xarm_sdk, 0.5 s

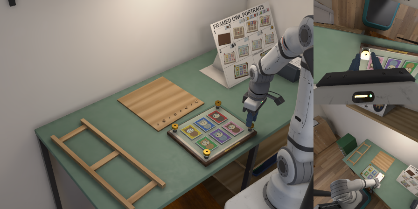R 359 -131 68, 0 0 -100, -31 95 0, 32. Base. Camera -319 810 1032, 63 -46 -63, -58 -81 0
arm.set_servo_cartesian([358.8, -130.6, 68.4, 179.9, 0.1, -161.6])
arm.set_gripper_position(251)
base.move(0.0, 0.0, 0.0)

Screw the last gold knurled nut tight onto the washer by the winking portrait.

arm.set_servo_cartesian([378.9, -93.8, 140.0, 180.1, 0.1, -112.8])
arm.set_gripper_position(403)
base.move(0.2, 0.0, 0.0)
